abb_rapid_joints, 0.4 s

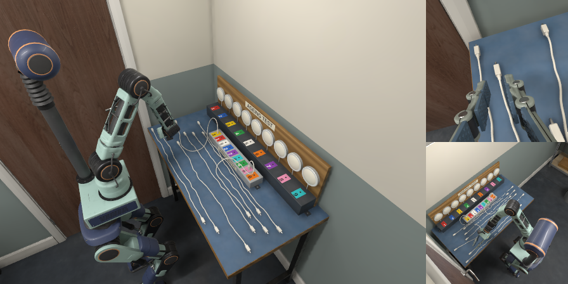R joints -10 30 10 132 93 42 24, 363 334 75, 1 77 -63, 100 -2 -1, 24. Torso joints 304. Base. Camera 117 -855 1024, 32 67 -66, 89 -46 -4
MoveAbsJ [-10.2,30.3,10.4,132.0,93.1,41.9,23.7], vmax, fine, tool0;
g_MoveTo 24.0;
Set_torso [304.4];
Set_base [0.0,0.0,0.0];

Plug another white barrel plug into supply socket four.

MoveAbsJ [-15.9,37.0,11.6,128.0,102.5,39.0,18.2], vmax, fine, tool0;
g_MoveTo 18.1;
Set_base [0.0,-0.1,0.0];
